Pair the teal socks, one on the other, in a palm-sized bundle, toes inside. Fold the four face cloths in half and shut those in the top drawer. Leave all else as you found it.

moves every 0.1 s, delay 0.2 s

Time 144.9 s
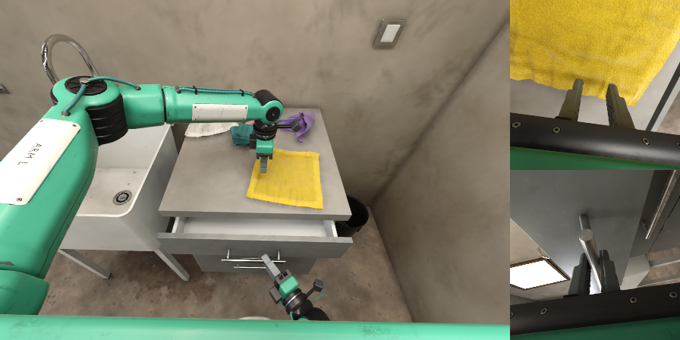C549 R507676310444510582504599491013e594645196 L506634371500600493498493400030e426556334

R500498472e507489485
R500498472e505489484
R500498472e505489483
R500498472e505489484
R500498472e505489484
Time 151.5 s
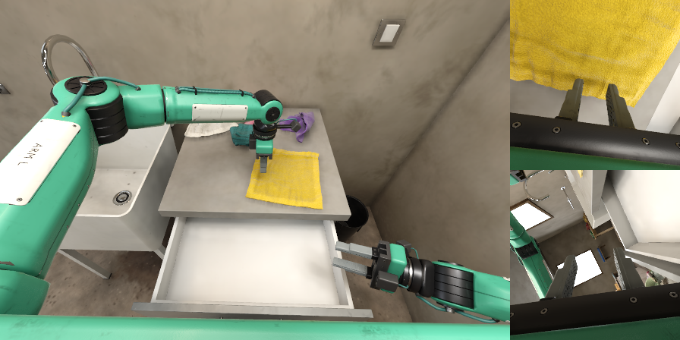C549 R548630299409520535510595471049e661569234 L506635371500600493498493400030e425556334

R499498510
R499498510498500500500
R499499510497500500500
R500499512497501499500
R499498512497501499500
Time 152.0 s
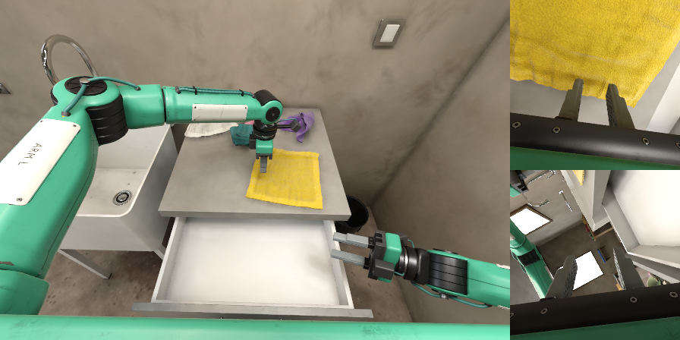C549 R548630305409522535510594467049e661569239 L506635371500600493498493400030e425556333

R499498512497500499500
R499498513497500499500
R500499514496501499500
R500501516493504496500 L499500500
R499502519490508492500 L499500501501501500503
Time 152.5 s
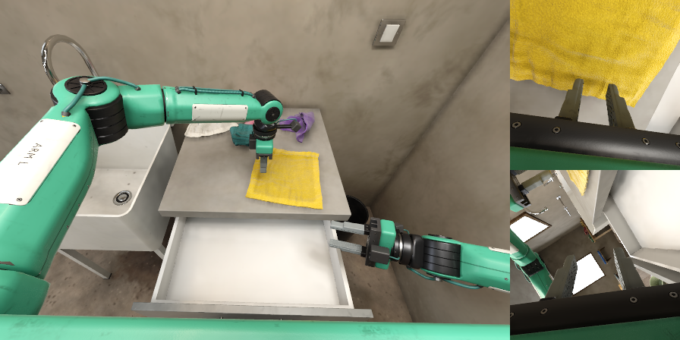C549 R548630311410525535511592462049e661567246 L506635371500600493498493400030e425556334

R499502520489509490500 L498500501501502500500
R499502520489509490500 L498500501501502500500
R500502521489510489500 L498501502501502500500
R500503521489510489500 L499501502501502499503
R501502521489510490500e488475535 L499501501
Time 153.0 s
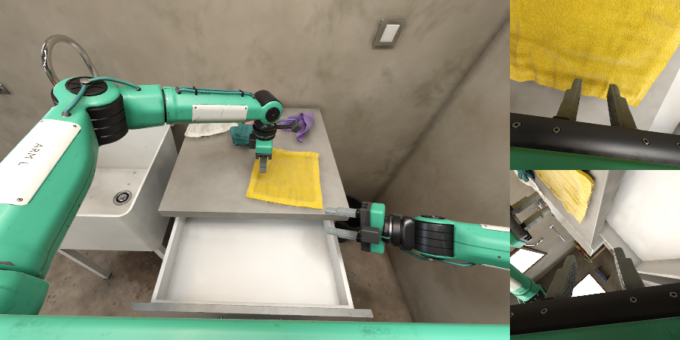C549 R548631322419543540515581444049e659561256 L505635372499600494496494400033e425556334

R501502521489510490500e485477535 L498500501501501500500
R500503520488509490500e483477536 L499500501501502500500
R500503521488509490500e482478535 L499500501501502500504
R500503521489510489500e479481535 L499501501
R500502521489510489500e480484532 L499501501501501500500
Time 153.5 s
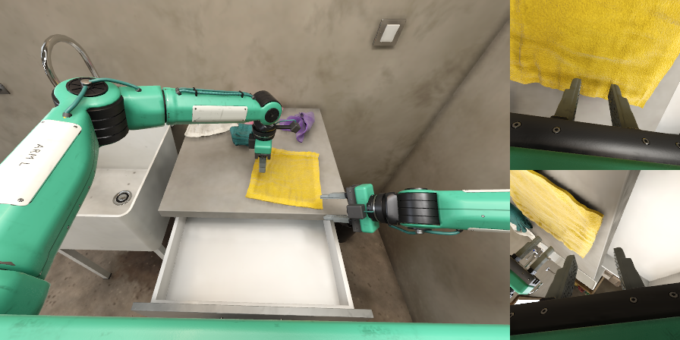C549 R549633334436565541517564425049e653547274 L505636373500600496493496400036e426557333

R499502520489509490500e477486532 L499501501501502500500
R499503520489509490500e477487531 L498500501501502500503
R500503521489510490500e477492529 L498500502501502499500
R500502521489510490500e478497527 L499500502
R500502520489510490500e478501526 L499501501501501500500
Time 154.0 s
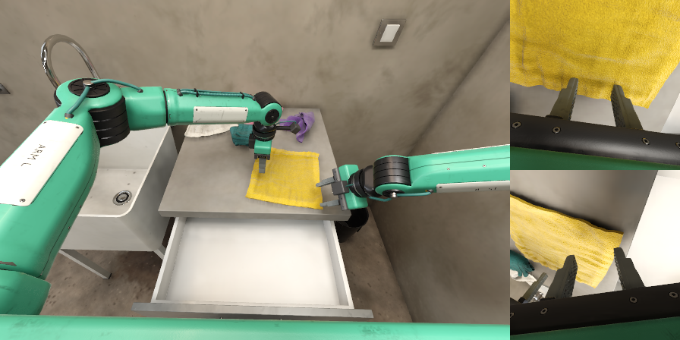C549 R549635346457584534512543411049e642539290 L505637374499600497490497401043e426557333

R500502520489509490500e478503525 L499501501501502500503
R500503520489509490500e479508524 L499501501501502500500
R499503521489510490500e477511525 L498500501
R499502521489510490500 L498500501501501500500
R500502521489509490500 L499501502501502500504
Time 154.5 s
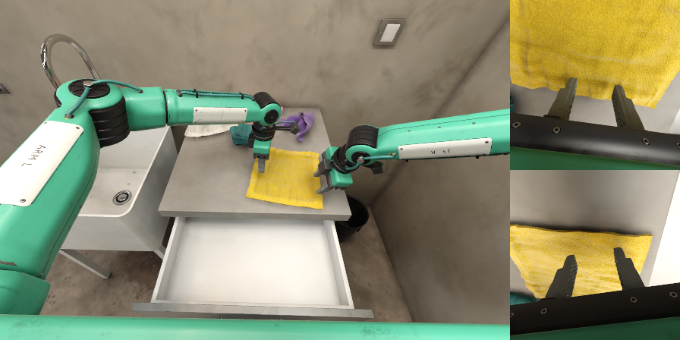C549 R550636357479596521501521402049e631539303 L505637375500600499487499401046e426557333

R500502521489509490500 L499501502501502500500
R500502519490509491500 L499500501
R499501511494506494500
L499499499
hold
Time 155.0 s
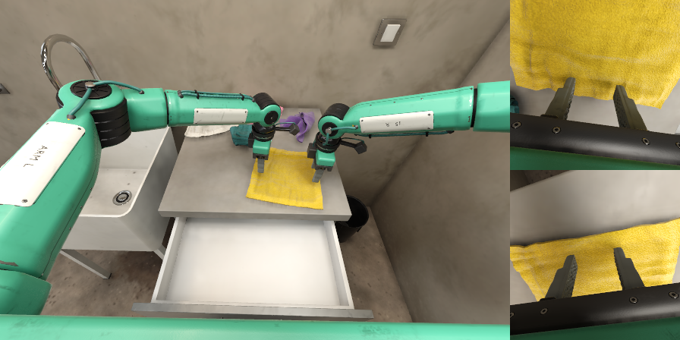C549 R550638368498600501486501401049e615541316 L505638377500600500484500401050e427558333

hold
hold
hold
R499504499 L499505499
R499509499 L499510499
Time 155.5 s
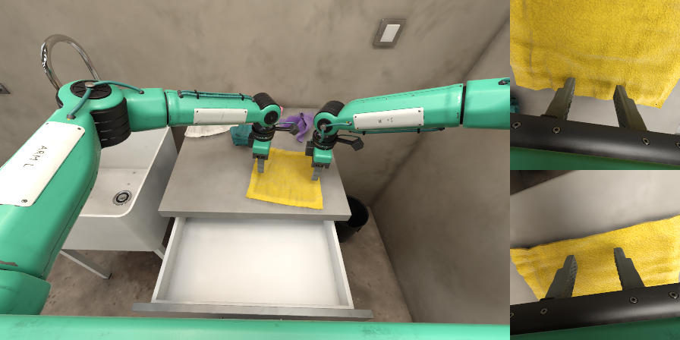C549 R550639369500600500484500401049e613541317 L505638377500600500484500401050e426558333

R499511499 L500513499
R499510499 L500512499
R500509499 L499509498
R500506499 L499506499
R499505499 L499504499
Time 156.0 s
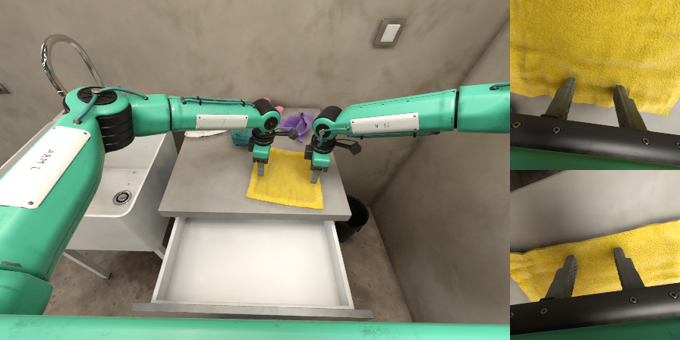C549 R549643369500600500484500401049e613544318 L505644377499600500484500401050e427561333

R499504499 L500504499
R500503499
L499501499
L499501499500501500500
hold
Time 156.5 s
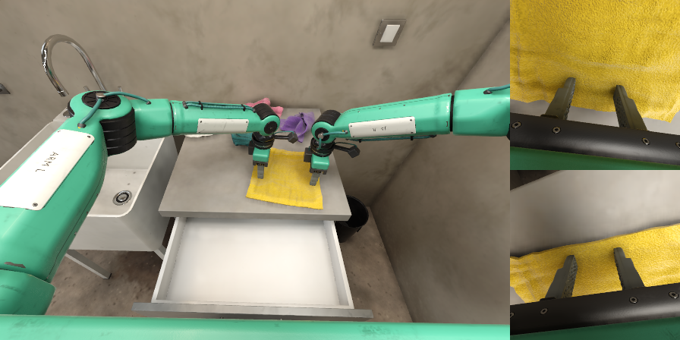C549 R550645370500600500484500401049e612545319 L505646377500600500484500401050e428563333

hold
R499503499500500500496 L499501499500500500494
hold
R500503498500500500497
L499501499500500500497
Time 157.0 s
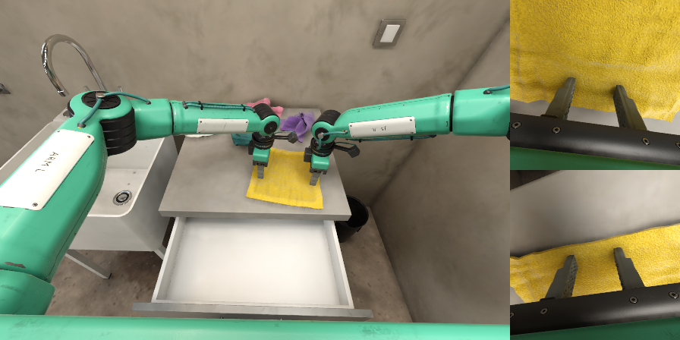C549 R550645370500600500484500401049e612545319 L505646377500600500484500401050e428563334

hold
hold
R500503499500500500496 L499501499500500500496
hold
R500503498500500500494 L499501500500500500494
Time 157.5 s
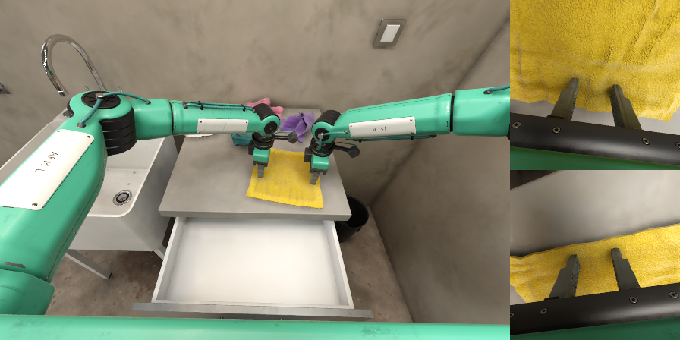C549 R550645370500600500484500401042e613545319 L505646377500600500484500401042e428563333

hold
R500504498499500500497 L499502499500500500497
hold
hold
R500504499500500500496 L499502499499500500496
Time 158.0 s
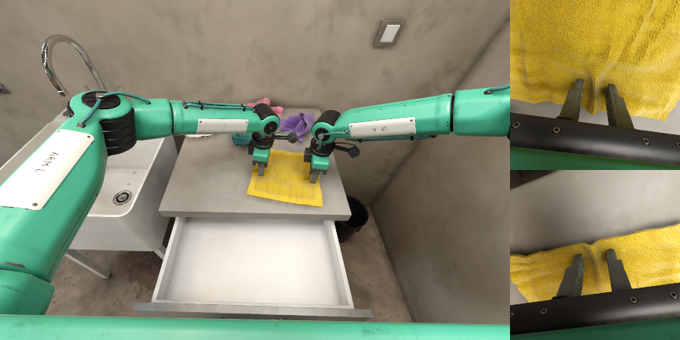C549 R550645370500600500484500401030e613545319 L505646377500600501484500401029e428563333

hold
R500504498500500500497
hold
R500504498500500500496 L499502499500500500494
hold
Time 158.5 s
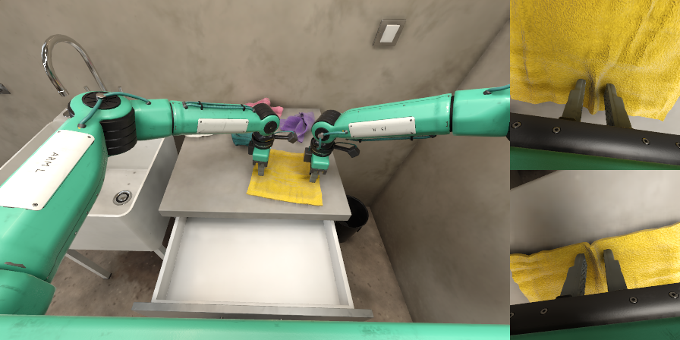C549 R550645370500600500484500401023e613546319 L505646377500600500484500401025e428563334

R500504499499500500497 L499502499500500500497
R500504499499500500493 L499502499500500500493
hold
R501504498500500500495 L499502499500500500495
hold
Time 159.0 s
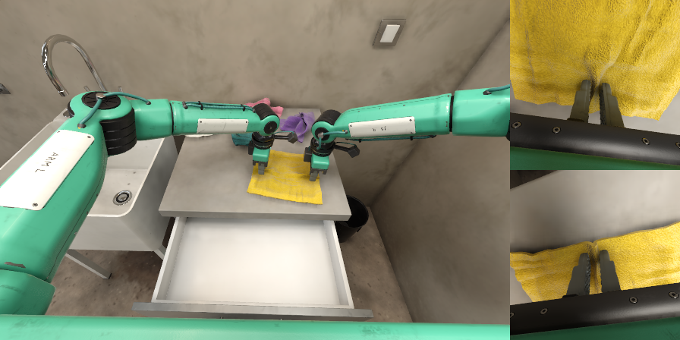C549 R550645370500600500484500401013e612546319 L505646377500600500484500401013e428563334

hold
hold
hold
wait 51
R501497498 L499494499
R501489498e498492500 L498486499e499491500
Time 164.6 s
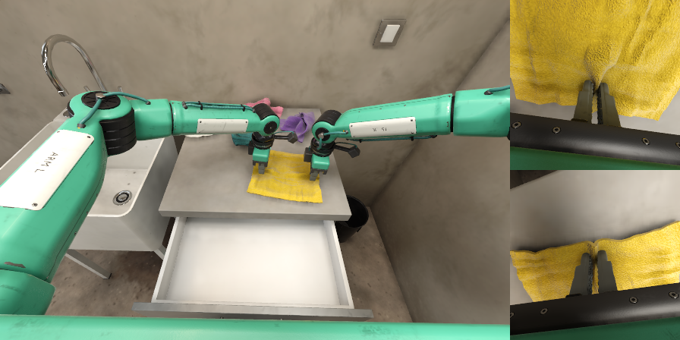C549 R550645370499600500484500401008e613546318 L505646377500600500484500401007e428563334

R500483499500500499495e499489499 L499481499500500500495e499488501
R499479499 L499479498e499489500
R499479498 L499479498
R500479499 L499479499
R500476499 L498476499
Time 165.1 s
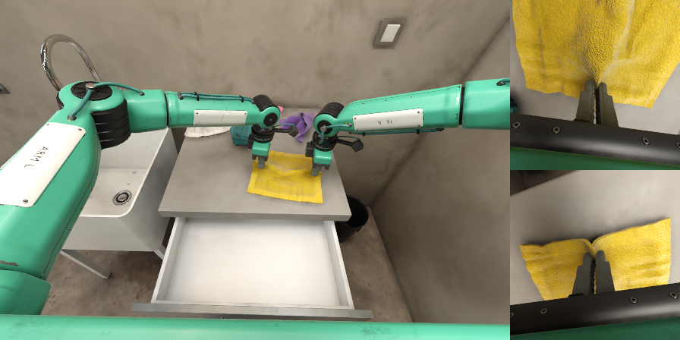C549 R550639369500600500484500401004e613541317 L505639377500600500484500401004e426558333

R500471499 L499471500
R499468499 L499468499
R499469499 L499469498e500485499
R499469499 L499468499e502482499
R499471499 L500471499
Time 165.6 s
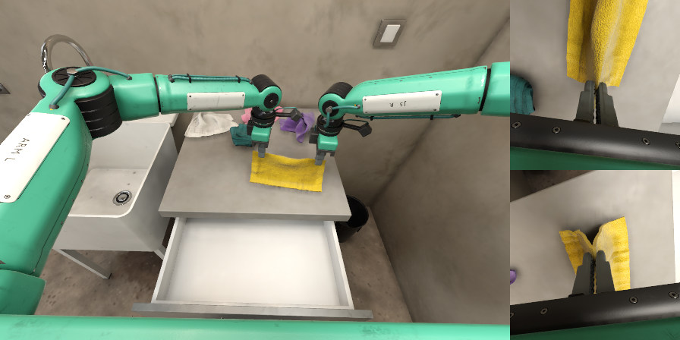C549 R550624369500600500484500401004e616535314 L504624377500600500484500401004e424552333

R499481499 L500482499
L499494498
hold
hold
L499499499
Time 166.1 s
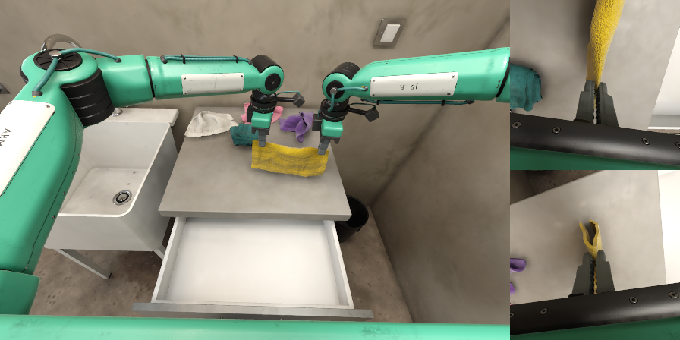C549 R550614369500600500484500401004e617530312 L504614377500600500484500401004e424545332

hold
hold
R500499499
hold
hold
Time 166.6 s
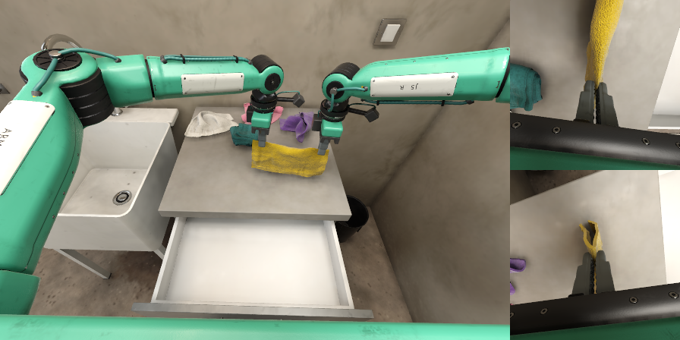C549 R550615369500600500484500401004e617530312 L504614377500600500484500401004e424545332

hold
hold
hold
hold
hold
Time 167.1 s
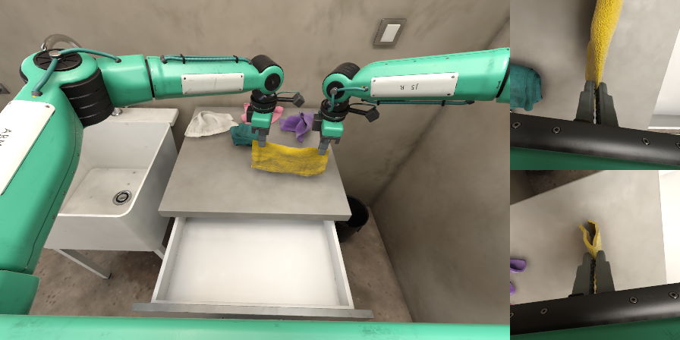C549 R550615369500600500484500401004e617530312 L504614377500600500484500401004e424545332

hold
hold
hold
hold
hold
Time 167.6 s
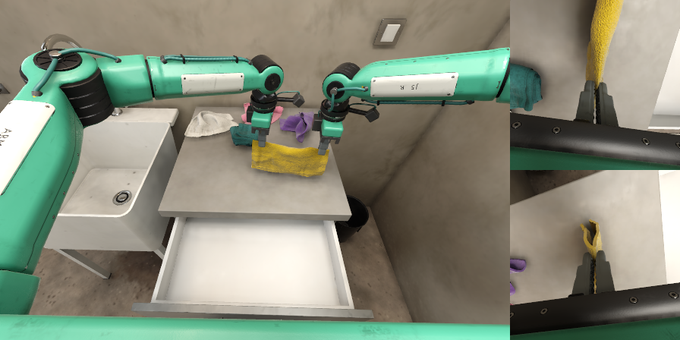C549 R550615369500600500484500401004e617530312 L504614377500600500484500401004e424545332

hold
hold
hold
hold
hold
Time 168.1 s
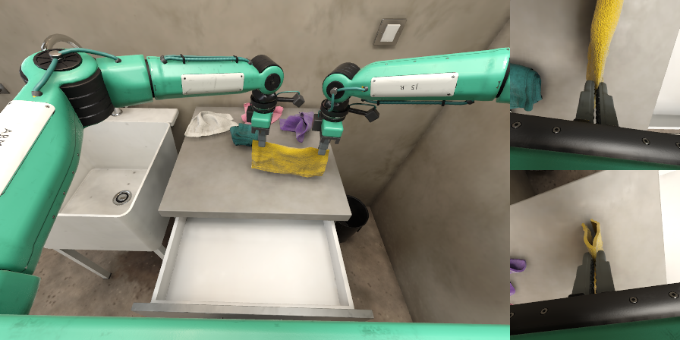C549 R550615369500600500484500401004e617530312 L504614377500600500484500401004e424545332

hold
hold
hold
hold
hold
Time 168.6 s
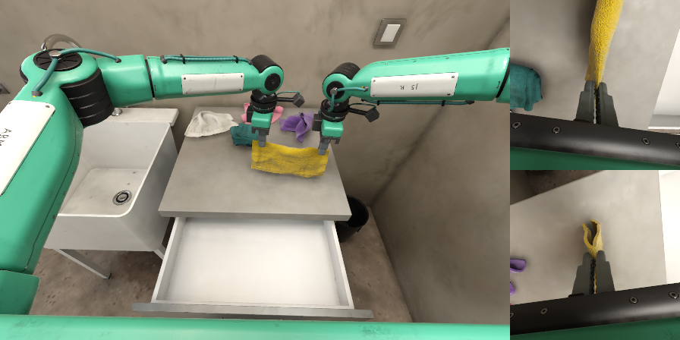C549 R550615369500600500484500401004e617530312 L504614377500600500484500401004e424545332

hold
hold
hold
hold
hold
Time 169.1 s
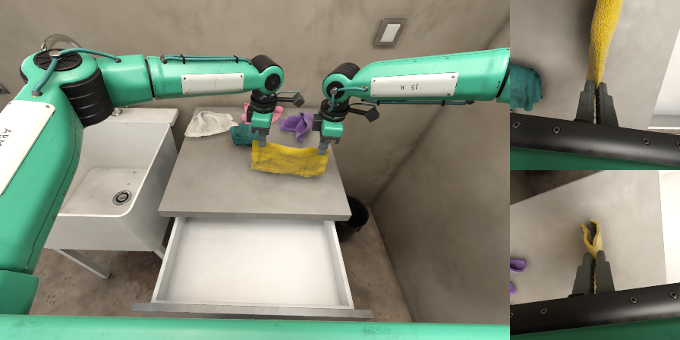C549 R550615369500600500484500401004e617530312 L504614377500600500484500401004e424545332

R500500485500499500500e503497497 L500501483500498500500
R501502471500497500500e509496492 L500502466500497500500
R502502465500496500500e513497489 L500502459500496500500
R502501465500496500500 L500502459500496500500
R502502467500496500500 L500503461500496500500
